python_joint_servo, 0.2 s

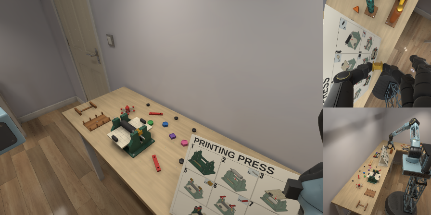R joints 92 57 43 95 121 -44 -35, 390 -672 261, 2 -14 -99, -97 -25 1, 21, tips 0 -23 175, 30 96 176, 0 22 178, -30 96 176. Torso joints 750. Base. Camera 148 -519 640, 66 50 -56, 58 -81 -3
arm.servo_j([1.605, 0.987, 0.748, 1.667, 2.114, -0.766, -0.612])
arm.gripper.move(0.021)
arm.move_thumb(0.000, -0.023, 0.175)
arm.move_index(0.030, 0.096, 0.176)
arm.move_middle(0.000, 0.022, 0.178)
arm.move_ring(-0.030, 0.096, 0.176)
torso.move(0.750)
base.move(0.000, 0.000, 0.000)

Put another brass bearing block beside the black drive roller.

arm.servo_j([1.611, 0.920, 0.797, 1.796, 2.107, -0.755, -0.641])
arm.gripper.move(0.007)
arm.move_thumb(0.000, -0.007, 0.169)
arm.move_index(0.030, 0.094, 0.177)
arm.move_middle(0.000, -0.004, 0.167)
arm.move_ring(-0.030, 0.094, 0.176)
